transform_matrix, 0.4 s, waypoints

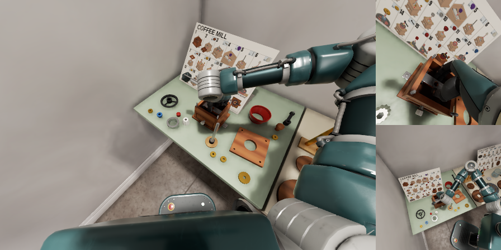R 497 -148 78, 0 1 -100, 74 -68 0, 26, tips 15 26 124, 23 67 126, 6 67 126, -10 43 56, -22 41 51. Base. Camera 123 -8 516, 54 -4 -84, -7 -100 0
matrix: 0.677 0.736 0.001 0.497 0.736 -0.677 0.006 -0.148 0.005 -0.003 -1.000 0.078; gripper: 0.026; thumb: 0.015 0.026 0.124; index: 0.023 0.067 0.126; middle: 0.006 0.067 0.126; ring: -0.010 0.043 0.056; little: -0.022 0.041 0.051
base: 0.000 0.000 0.000

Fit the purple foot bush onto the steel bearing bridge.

matrix: 0.677 0.736 0.000 0.497 0.736 -0.677 0.017 -0.147 0.013 -0.012 -1.000 0.110; gripper: 0.033; thumb: 0.015 0.022 0.124; index: 0.023 0.070 0.126; middle: 0.006 0.071 0.125; ring: -0.010 0.041 0.062; little: -0.021 0.039 0.057
